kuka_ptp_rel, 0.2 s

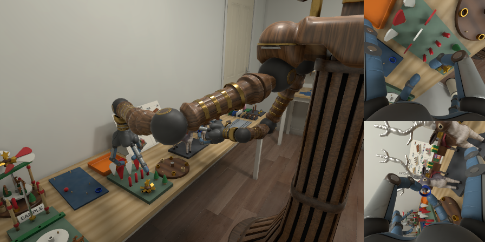R joints 34 24 -117 119 -60 -98 -76, 521 88 200, 98 -6 -17, -11 50 -86, 25, tips 0 -22 163, 127 0 172, 0 23 162, -132 0 169. L joints 72 76 -95 94 76 -86 108, 648 520 146, -1 0 -100, -8 -100 0, 39, tips 0 30 163, 143 0 160, 0 -29 163, -146 0 157. Torso joints 386. Base. Camera -140 1082 711, 58 -73 -35, -79 -62 -2

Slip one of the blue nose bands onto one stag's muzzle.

R: PTP_REL {A1 -0.04, A2 0.07, A3 0.48, A4 -0.27, A5 0.28, A6 0.45, A7 0.07}
R: GRIP(10.7)
L: GRIP(40.1)
